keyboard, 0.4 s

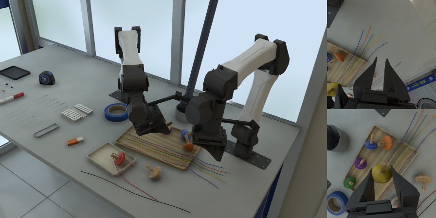R 22 644 888, 39 91 16, 25 6 -97, 46. L 185 634 722, -8 99 -6, -5 -7 -100, 23. Camera 750, 1 54 84, 100 -2 0

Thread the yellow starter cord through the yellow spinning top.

R> a41 r85 s52 k14 e15 l7 x5 L> a7 f31 w16 i2 e28 l5 x7
